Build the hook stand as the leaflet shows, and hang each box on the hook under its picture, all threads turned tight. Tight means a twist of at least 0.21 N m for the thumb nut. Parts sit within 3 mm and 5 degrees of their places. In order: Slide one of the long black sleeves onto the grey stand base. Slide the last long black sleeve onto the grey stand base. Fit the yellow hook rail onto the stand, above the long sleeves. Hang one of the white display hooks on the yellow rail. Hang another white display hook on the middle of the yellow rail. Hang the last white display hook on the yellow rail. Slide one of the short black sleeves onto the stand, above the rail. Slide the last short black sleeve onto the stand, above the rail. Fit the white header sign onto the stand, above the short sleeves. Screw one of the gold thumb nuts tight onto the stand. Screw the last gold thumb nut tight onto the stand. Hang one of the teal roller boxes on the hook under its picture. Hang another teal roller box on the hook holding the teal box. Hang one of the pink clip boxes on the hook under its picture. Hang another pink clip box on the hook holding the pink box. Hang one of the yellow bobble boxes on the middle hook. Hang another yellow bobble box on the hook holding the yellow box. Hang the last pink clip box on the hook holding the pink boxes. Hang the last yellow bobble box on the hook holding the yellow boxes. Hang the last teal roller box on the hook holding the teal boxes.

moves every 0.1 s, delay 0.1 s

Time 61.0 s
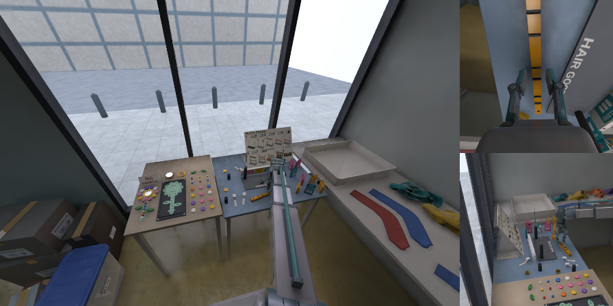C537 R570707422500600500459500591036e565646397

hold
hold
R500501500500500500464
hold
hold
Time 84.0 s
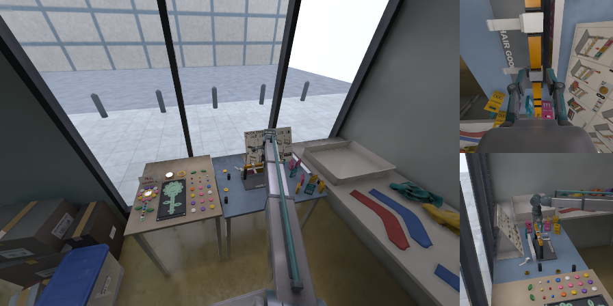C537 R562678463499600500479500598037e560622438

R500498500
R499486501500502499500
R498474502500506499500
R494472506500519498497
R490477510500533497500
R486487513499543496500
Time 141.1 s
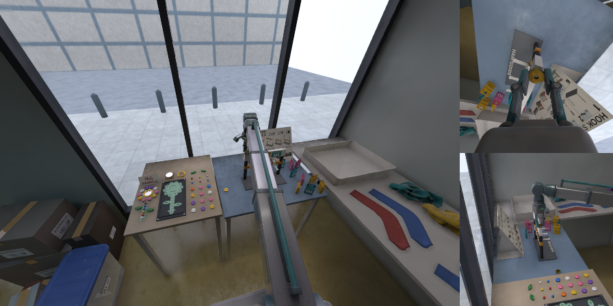C537 R529649456500600500452500588028e530597431

R500501500500578500500
R500501500500578500500
R500500500500578500500
R500500500500579500500
R500500500500579500500
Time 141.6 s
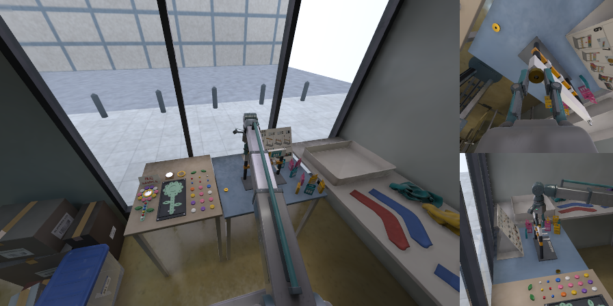C537 R529649456500600500557500582028e530597431

R500500500500579500500
R500500500500578500500
R500500500500578500500
R500500500500578500500
R500501500500578500500
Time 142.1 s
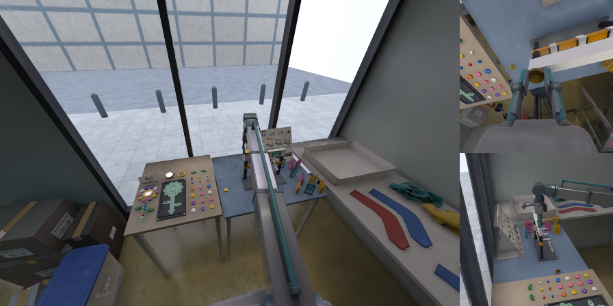C537 R529649456500600500599500486028e530597431

R500501500500579500500
R500501500500579500500
R500501500500579500500
R500501500500578500500
R500501500500578500500
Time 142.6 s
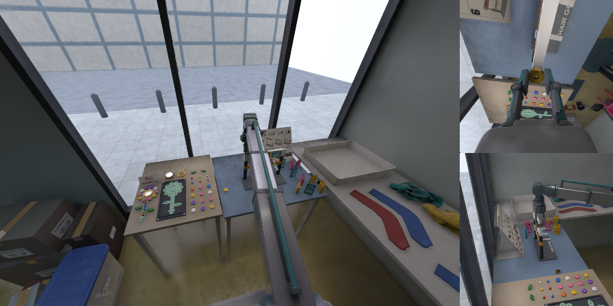C537 R529649456500600500531500405028e530597431

R500501500500578500500
R500501500500578500500
R500501500500579500500
R500501500500575500500
R500501500500554500500
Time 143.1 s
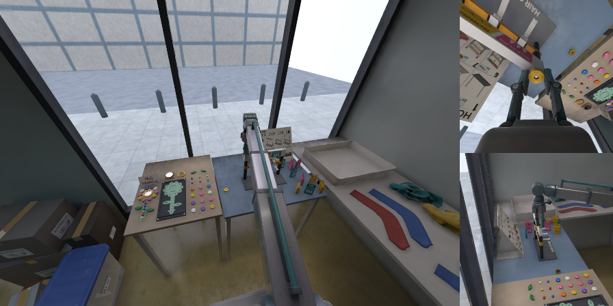C537 R529649456500600500429500429028e530597431

R500500500500530500500
hold
hold
hold
hold
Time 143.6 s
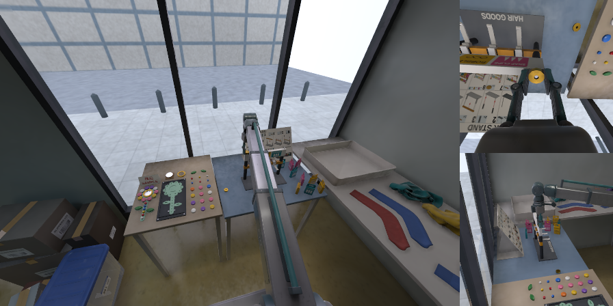C537 R529649456500600500405500470028e530597431

R500500500500476500511
R500500500500451500500
R500500500500432500500
R500500500500425500500
R500500500500423500500
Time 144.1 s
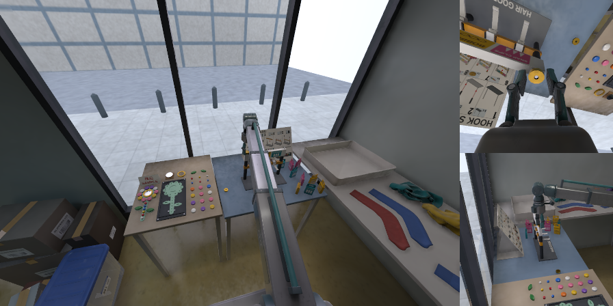C537 R529649456500600500425500434039e530597431

R500500500500422500500
R500500500500421500500
R500500500500421500500
R500500500500422500500
R500500500500422500500
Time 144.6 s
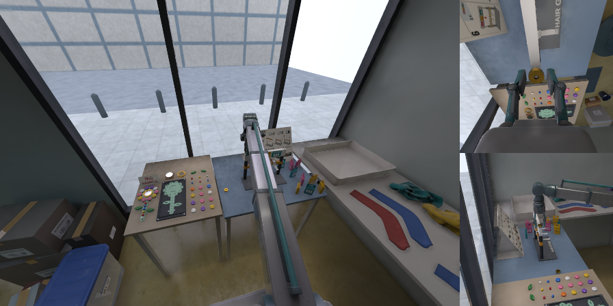C537 R529649456500600500525500403039e530597431

R501500500500422500500
R500500500500422500500
R500500500500422500500
R500500500500422500500
R500500500500421500500
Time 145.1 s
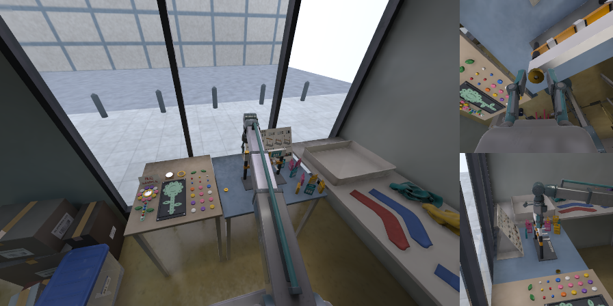C537 R529649456500600500598500479039e530597431

R500500500500421500500
R500500500500421499500
R500500500500422499500
R500500500500422500500
R500500500500422500500
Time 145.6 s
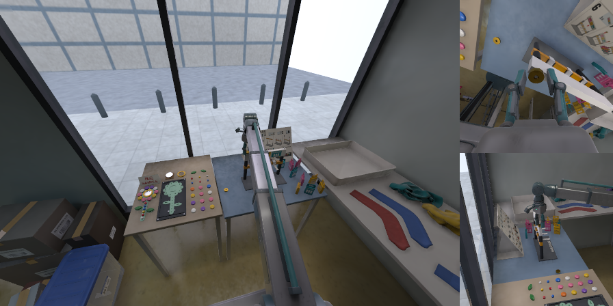C537 R529649456500600500562500578039e530597431

R500500500500422500500
R500500500500422500500
R500500500500422500500
R500500500500421500500
R500500500500421500500
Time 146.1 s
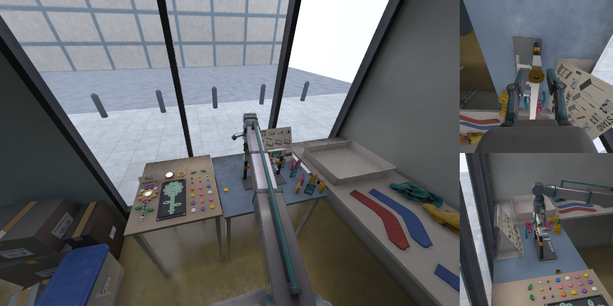C537 R529649456500600500458500591039e530597431

R500500500500430500461
R500500500500471500500
R500500500500518500500
R500500500500554500500
R500501500500571500500
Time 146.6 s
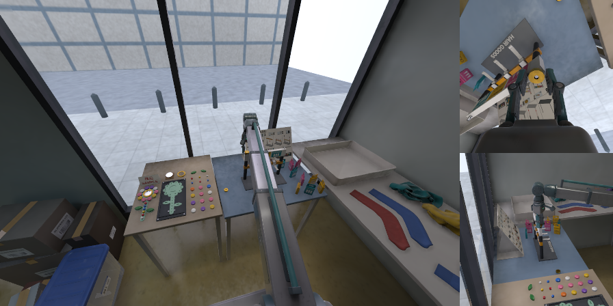C537 R529649456500600500411500546031e530597431

R500500500500576500500
R500500500500578500500
R500500500500578500500
R500500500500578500500
R500500500500578500500
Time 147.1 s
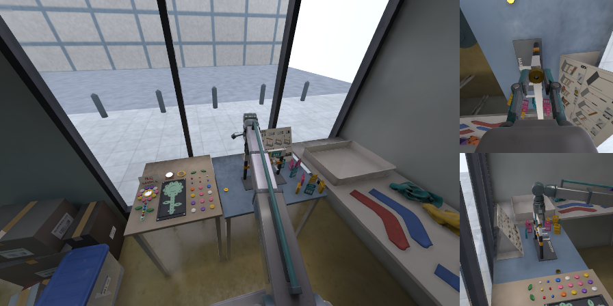C537 R529649456500600500494500600027e530597431

R500500500500579500500
R500500500500579500500
R500500500500578500500
R500500500500578500500
R500500500500578500500
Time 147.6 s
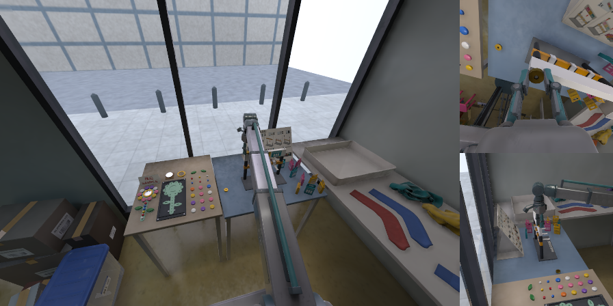C537 R529649456500600500587500550027e530597431

R500500500500579500500
R500500500500579500500
R500500500500579500500
R500500500500578500500
R500500500500578500500
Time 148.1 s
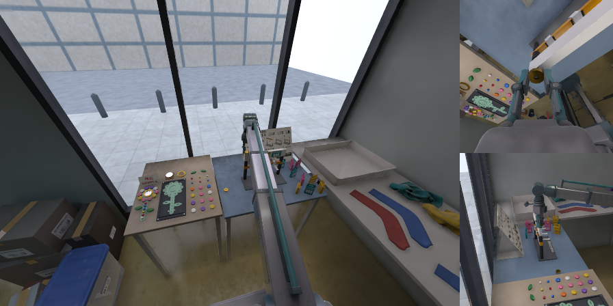C537 R529649456500600500583500444027e530597431

R500500500500578500500
R500500500500578500500
R500500500500579500500
R500500500500579500500
R500500500500579500500
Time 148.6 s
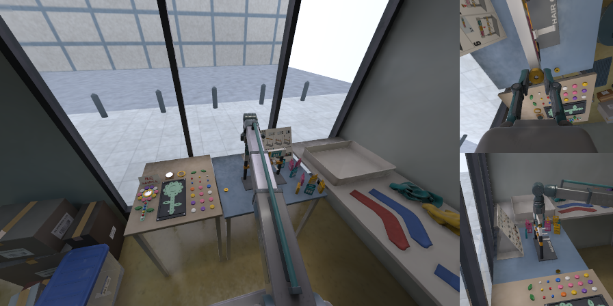C537 R529649456500600500488500401027e530597431

R500500500500578500500
R500500500500574500500
R500500500500554500500
hold
R500500500500512500500
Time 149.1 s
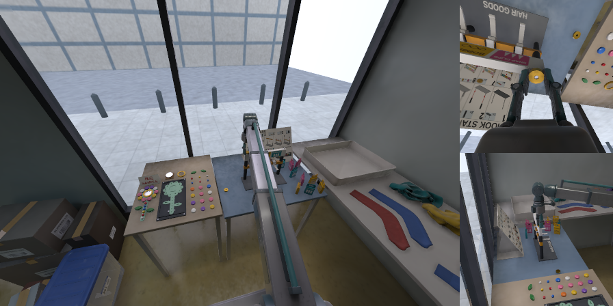C537 R529649456500600500408500460027e530597431

hold
hold
hold
R500500500500476500512
R500500500500451500500
